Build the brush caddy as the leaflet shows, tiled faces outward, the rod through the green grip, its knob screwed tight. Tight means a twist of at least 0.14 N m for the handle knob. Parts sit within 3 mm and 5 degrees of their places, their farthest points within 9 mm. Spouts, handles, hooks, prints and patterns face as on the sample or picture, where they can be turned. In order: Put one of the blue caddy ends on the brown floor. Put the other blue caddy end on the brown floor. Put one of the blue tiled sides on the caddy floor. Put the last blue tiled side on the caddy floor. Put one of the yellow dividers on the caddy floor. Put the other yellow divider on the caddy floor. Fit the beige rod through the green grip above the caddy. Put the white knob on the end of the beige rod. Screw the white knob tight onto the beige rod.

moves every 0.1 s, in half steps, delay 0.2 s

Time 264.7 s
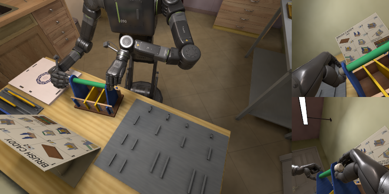C556 R400632370596497472476440424024t515526625i521566626m504565626r488566621l473569610e385651472 L458631355476590463523542588014t515475624i515436625m507455563r490457556l478458551e554609383

R501498501554498485500t503529489i499482493m501492496
R501498501585498477500e410434566
R503498500595498472500i499482494m500491497l500499500
R501498499597498472500t503527490
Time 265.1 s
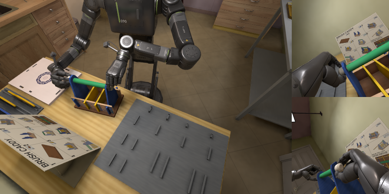C556 R400632370596498473474464411021t515529624i522565626m504565625r488558621l473560610e381648477 L458631355476590463523542588014t515475624i515436625m507455563r490457556l478458551e554609383

R503498497599498474500i498481494e380338497
R506498497596498474500t503521493i498484495m500492497
R503500500596498474500t503520493i499485495
R500500500588498477500t503520494m501493498
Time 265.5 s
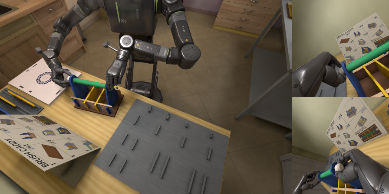C556 R400632369596498473475536410021t515529624i521564626m504565625r488557621l473559610e356622483 L458631355476590463523542588014t515475624i515436625m507455563r490457556l478458551e554608383

R500500500566500484500t503522493
R501500501545500488500t502521494i498486496
R501500501535500490500i498487496m500494498
R503500500531498491500
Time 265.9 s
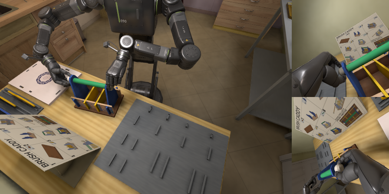C556 R400632369596499472484581443021t515528624i522564626m504564625r488557621l473559610e348603475 L458631355476590463523542588014t515475624i515436625m507455563r490457556l478458551e554609383

R501498501497500500500t503523493
hold
R503498503
R501498501499500501500
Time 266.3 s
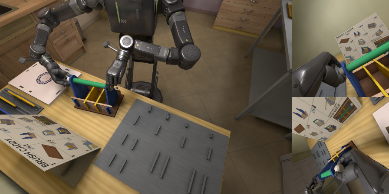C556 R400632369596499472487586451021t516527625i521564626m504563625r488557621l473559610e348603473 L458631355476590463523542588014t515475624i515436625m507455563r490457556l478458551e554609383

hold
Rt502525491i499485495
R503498500508500500500t502528489i499484494m500493497
R503500500521498496500t503529489i499483494
R503500500537498491500
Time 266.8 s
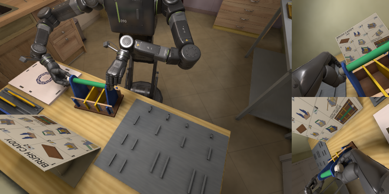C556 R400632369596499472487586451021t516528625i521564626m504563625r488557621l473559610e348603473 L458631355476590463523542588014t515475624i515436625m507455563r490457556l478458551e554609383

R503500500551498485500t503529489
R503500500566498481500
R503502500579500477500
R503502500586500475500
